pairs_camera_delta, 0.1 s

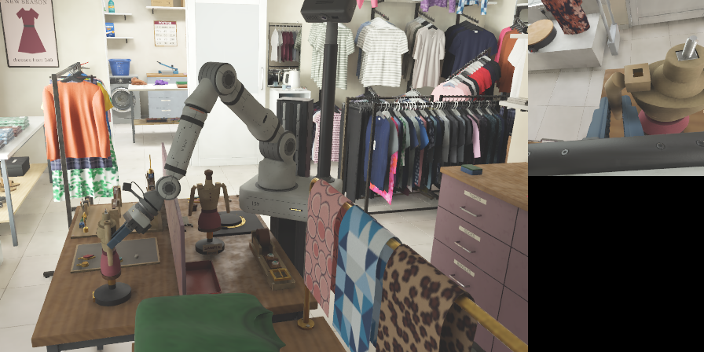R -437 192 1332, -68 70 -20, -40 -13 91, 14. Base. Camera 786, 2 -96 -29

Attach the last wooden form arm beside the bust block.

position x=+0 y=+5 z=+1 grip=-14 | base forward=+0 left=+0 turn_left=+0.0
